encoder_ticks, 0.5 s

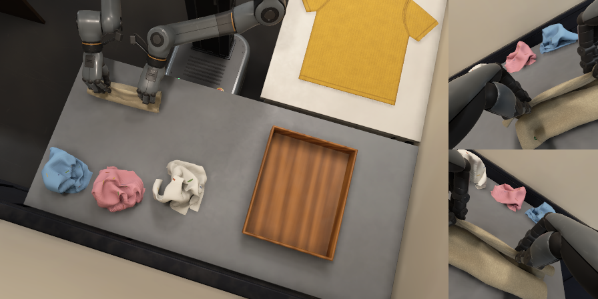R joints -18 17 -23 105 -3 -32 26, 479 -182 65, 22 17 -96, 97 6 23, 0, tips 16 39 124, 24 51 125, 6 50 124, -13 48 121. L joints 14 19 -70 87 -35 -60 102, 469 -44 64, 26 -17 -95, -96 -11 -24, 0, tips 16 -38 125, 24 -51 125, 6 -51 124, -13 -48 121. Torso joints 820. Base. Camera 783 347 1165, -19 -6 -98, -30 95 0
1842,2241,1789,3241,2017,1687,2347,0,16,39,124,24,51,125,6,50,124,-13,48,121,2209,2267,1246,3041,1648,1364,3203,0,16,-38,125,24,-51,125,6,-51,124,-13,-48,121,820,0,0,2048

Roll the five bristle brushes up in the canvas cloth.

1795,2237,1789,3257,1996,1737,2339,0,21,71,109,22,32,116,6,42,120,-13,48,121,2191,2280,1222,3055,1602,1351,3239,0,21,-71,109,22,-31,116,6,-42,120,-12,-48,121,820,0,0,2048
